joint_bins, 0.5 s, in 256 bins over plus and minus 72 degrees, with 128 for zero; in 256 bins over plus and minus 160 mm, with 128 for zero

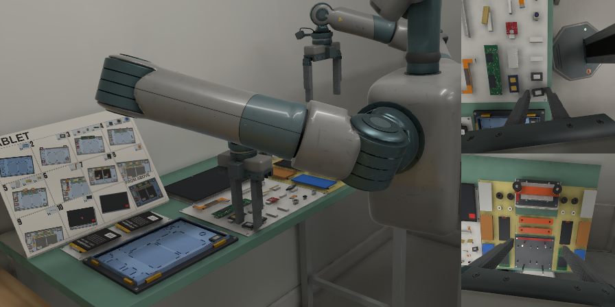R joints 120 72 -98 100 -77 108 44, 512 -511 202, 0 0 -100, -25 -97 0, 128. L joints 112 28 -114 132 -84 67 7, 427 98 18, 0 0 -100, -100 4 0, 42. Torso joints 605. Base. Camera -238 1055 548, 57 -77 -29, -82 -57 -8

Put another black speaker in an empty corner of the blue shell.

128 128 128 128 128 128 128 255 128 128 128 128 127 128 128 36 128 128 128 128
